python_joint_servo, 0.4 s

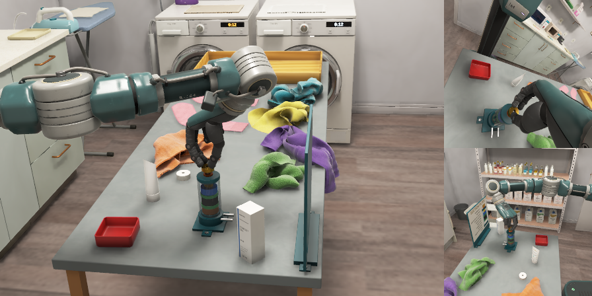R joints 95 16 -95 36 129 -110 -115, 610 -101 143, 0 0 -100, -79 62 0, 9, tips 15 36 123, 23 59 124, 6 62 124, -10 43 56, -22 42 51. Torso joints 499. Base. Camera 654 -1122 629, -1 91 -41, 100 -1 -5
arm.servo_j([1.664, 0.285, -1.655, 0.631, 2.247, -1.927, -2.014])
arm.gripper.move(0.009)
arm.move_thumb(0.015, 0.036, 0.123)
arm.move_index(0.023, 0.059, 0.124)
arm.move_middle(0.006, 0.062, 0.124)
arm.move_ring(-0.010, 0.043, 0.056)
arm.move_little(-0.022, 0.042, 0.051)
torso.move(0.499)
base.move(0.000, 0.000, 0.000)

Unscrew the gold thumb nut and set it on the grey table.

arm.servo_j([1.649, 0.342, -1.635, 0.709, 2.260, -1.836, -1.879])
arm.gripper.move(0.021)
arm.move_thumb(0.015, 0.030, 0.124)
arm.move_index(0.023, 0.066, 0.125)
arm.move_middle(0.006, 0.066, 0.124)
